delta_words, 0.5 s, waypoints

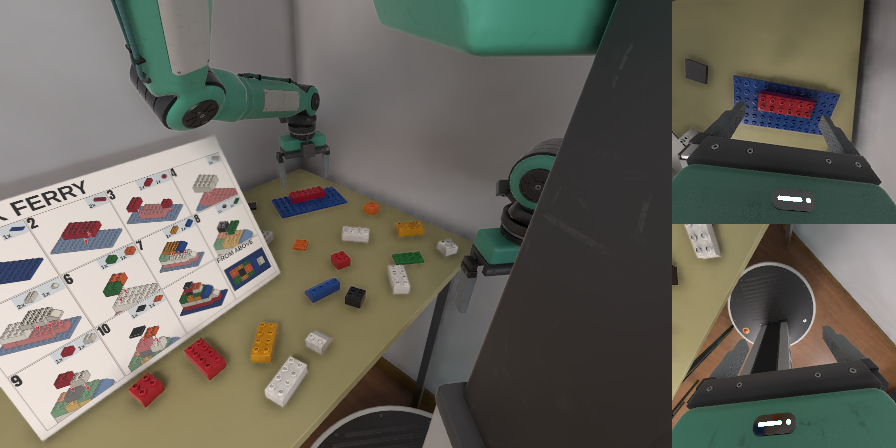R 250 383 362, 0 100 0, 99 0 12, 110. L -83 422 843, 0 100 0, 90 0 43, 110. Base. Camera 491, 0 56 83, 100 -1 0

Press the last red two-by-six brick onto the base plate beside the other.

R right 0 L left 80 up 75 near 19 ccw 3 B500500500
